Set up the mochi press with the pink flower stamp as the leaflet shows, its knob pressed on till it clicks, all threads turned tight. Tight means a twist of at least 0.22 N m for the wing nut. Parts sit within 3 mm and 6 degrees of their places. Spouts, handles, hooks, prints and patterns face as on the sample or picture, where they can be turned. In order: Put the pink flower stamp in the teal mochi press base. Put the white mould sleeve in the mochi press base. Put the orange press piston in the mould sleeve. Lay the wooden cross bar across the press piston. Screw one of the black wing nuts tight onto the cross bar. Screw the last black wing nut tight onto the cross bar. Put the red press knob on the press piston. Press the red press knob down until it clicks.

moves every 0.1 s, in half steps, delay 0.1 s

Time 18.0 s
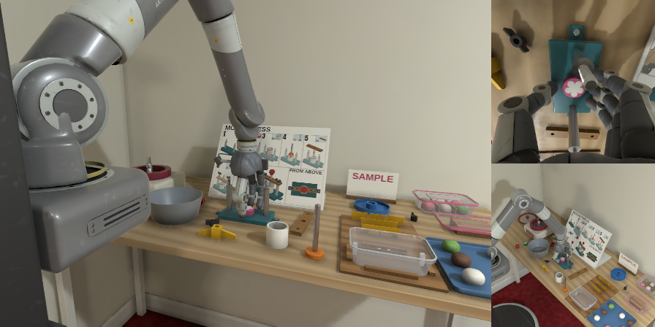C512 R503583462501600504532495595056t500459676i530537678m500538678r470537678e471435408

R500492500t500490500i500511500r500511500
R500488500t500494500i500509500
R499486497t500498500
R498472496
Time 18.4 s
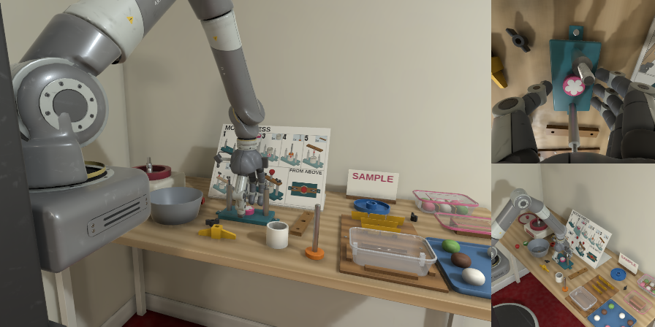C512 R503581462501600504532495595075t500450676i530547678m500547678r470547678e470434407

R494456494503504499500
R485440486506508497500
R477430475507514495500
R476430458508520493500
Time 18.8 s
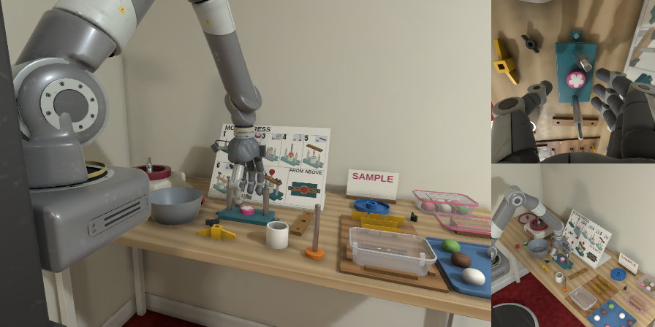C512 R500570460503600508536492593075t500450676i530548678m500548678r470548678e466428401

R479438441508526493500
R494456427506530497500
R514476420502530501500
R540494419498526503500
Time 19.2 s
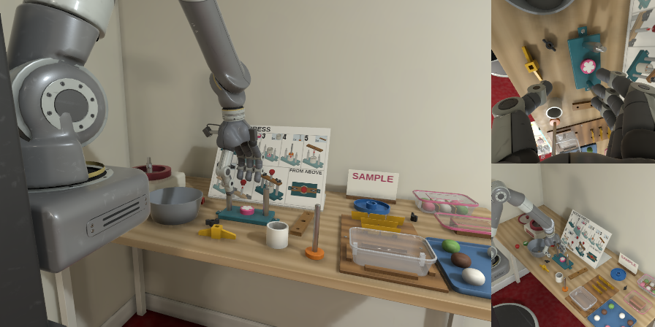C512 R498558446509599512554484583075t500450676i530548678m500548678r470548678e454417385

R560508424496524507500
R571518430492522509500
R574522437489518510500
R566526446489514510500
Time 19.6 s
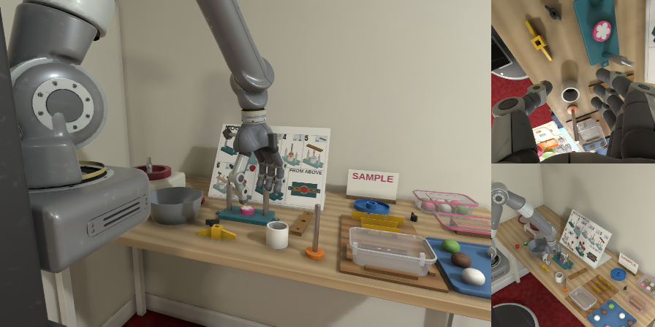C512 R511560429506600507568491572075t500450676i530548678m500548678r470548678e457416381

R555528458491512508500
R538524471493508505500
R521518484496504502500
R508508493497502501500
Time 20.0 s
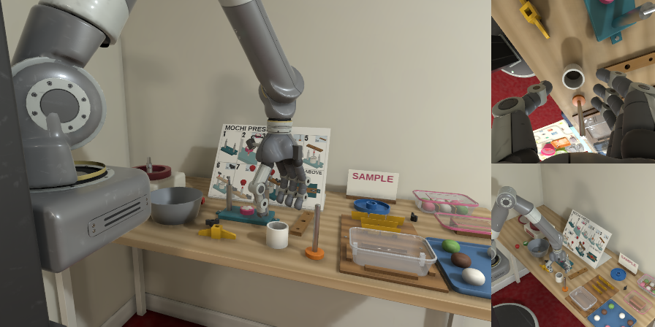C512 R522566421500600501574499567075t500450676i530548678m500548678r470548678e467421385

hold
R500500500
hold
hold
R500508500
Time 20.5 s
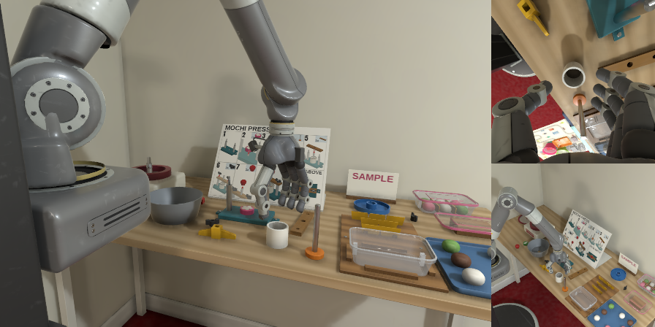C512 R522566420500600500574500567075t500450676i530548678m500548678r470548678e469421386

R499518502
R499530502
R500542500
R498548499
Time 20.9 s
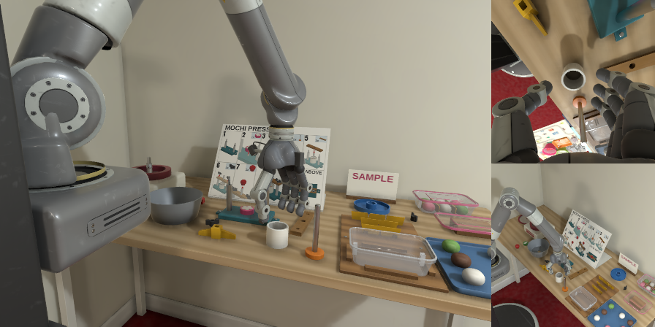C512 R522570420500600500574500567075t500450676i530548678m500548678r470548678e471423387

R498546499
R500536500
R500526500
R500516500
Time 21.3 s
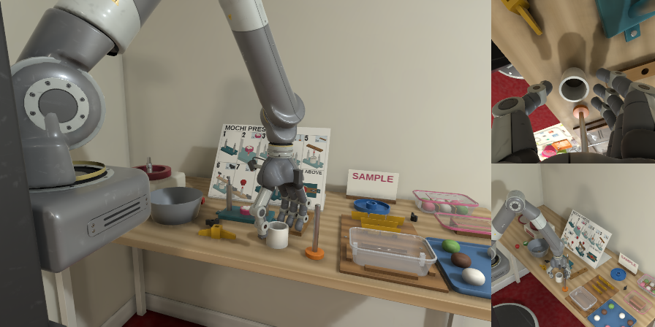C512 R522580420500600500574500567075t500450676i530548678m500548678r470548678e477428392

R500508500
hold
hold
R500500500
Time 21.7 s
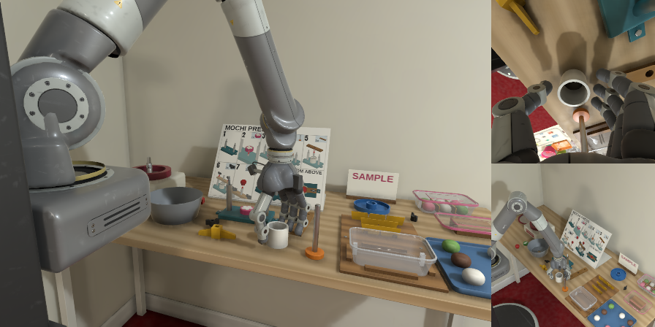C512 R522582420500600500574500567075t500450676i530548678m500548678r470548678e478429393

hold
Rt500504500i500496500m500496500r500496500
Rt500512500i500488500m500488500r500488500
Ri500488500m500488500r500488500
Rt500512500i500488500m500488500r500488500
Rt500504500i500499500m500499500r500499500
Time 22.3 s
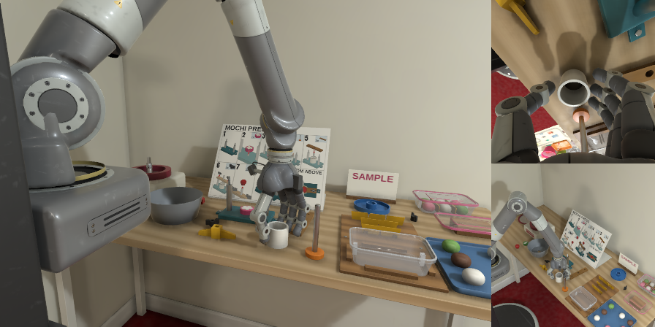C512 R522582420500600500574500567059t500457676i530540678m500540678r470540678e478429393

Rt500504499i500498499m500498499r500498499
Rt500507498i500497499m500496499r500498499
Rt500509498i500495499m500493499r500495499
hold
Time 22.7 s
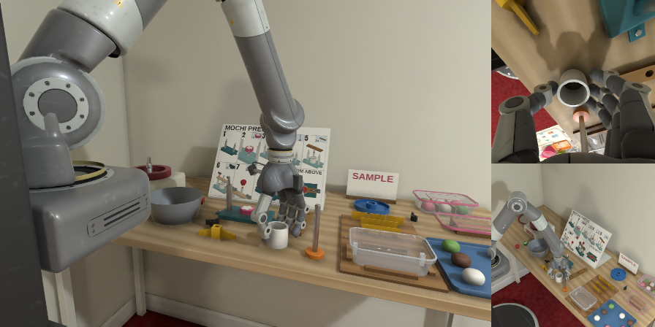C512 R522582420500600500574500567052t500462676i530535678m500537678r470535677e478429393

R500494500t500508499i500496500m500491499r500496500
R497488501501500498500m500490499r500497500
R492476507i500497500m500489498r500497500
R485464514502498497500t500508499i500497500m500488498r500497500
